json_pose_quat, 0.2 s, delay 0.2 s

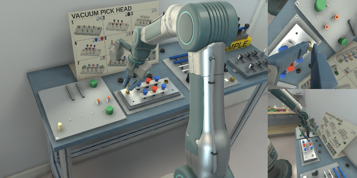R 559 -78 59, 16 10 -98, 88 44 19, 12. Camera -151 403 824, 60 -44 -67, -51 -86 11
{"arm": {"position": [0.559, -0.078, 0.059], "rotation": [0.043, 0.523, 0.847, 0.086], "gripper": 0.012}}

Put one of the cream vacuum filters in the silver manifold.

{"arm": {"position": [0.560, -0.079, 0.056], "rotation": [0.040, 0.524, 0.847, 0.082], "gripper": 0.009}}
